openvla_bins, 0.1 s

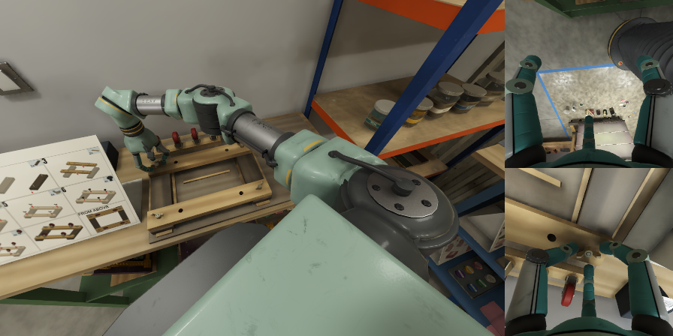R -354 -20 673, 0 61 79, -99 13 -10, 39, tips 0 -27 146, 23 14 147, -25 14 147. L -509 279 189, 0 61 79, 74 -53 42, 142, tips 0 82 147, 71 -41 147, -71 -41 147. Base. Head -42 52. Camera 603, 0 -61 -79

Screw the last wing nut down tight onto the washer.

129 127 127 128 114 110 47 128 125 128 127 127 127 125 130 127 128 128 128 128 128 128 255 128 128 128 128 128 128 128 128 128 128 128 128 128 128
